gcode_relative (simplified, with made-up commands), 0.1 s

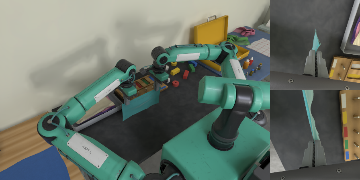R 517 -148 1040, 2 0 -100, 100 -3 2, 2. L 522 45 1040, 2 -1 -100, 100 -3 2, 2. Base. Camera -89 434 1748, 61 -44 -65, -59 -81 0

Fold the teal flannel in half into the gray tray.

T1 G91 G1 X5.3 Y15.6 Z0.6 A0.0 B-0.2 C0.0 S0.0
T2 G91 G1 X5.3 Y15.7 Z0.1 A-0.1 B-0.3 C0.0 S0.4
